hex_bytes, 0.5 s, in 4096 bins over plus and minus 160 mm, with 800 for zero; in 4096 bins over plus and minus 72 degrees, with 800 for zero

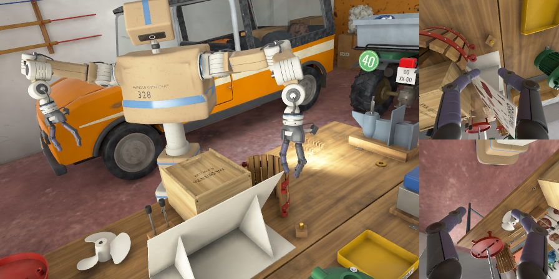R -631 439 1063, 19 98 -10, 95 -21 -23, 86, tips 0 -52 146, 0 51 146. L 188 507 793, -10 97 -22, 37 -17 -91, 32, tips 0 25 146, 0 -24 147. Base. Camera 730, -6 42 91, 99 14 0

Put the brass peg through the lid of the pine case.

8037FB7FF8008008005158008008008008008007FE8017FB800800800BF6800800800800800800A2B97E800
